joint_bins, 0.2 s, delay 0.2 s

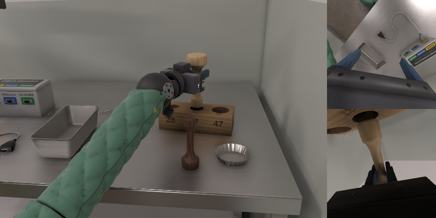R joints 45 -3 -31 72 7 -24 13, 1075 152 161, 89 45 -3, -45 89 0, 23. L joints 100 65 -86 130 -79 97 -114, 573 289 280, 0 0 -100, 0 100 0, 110. Torso joints 679. Camera 621 -559 396, 39 84 -38, 90 -44 -4

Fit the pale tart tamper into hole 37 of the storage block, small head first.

127 128 128 127 128 129 128 0 128 128 128 128 128 128 128 255 128
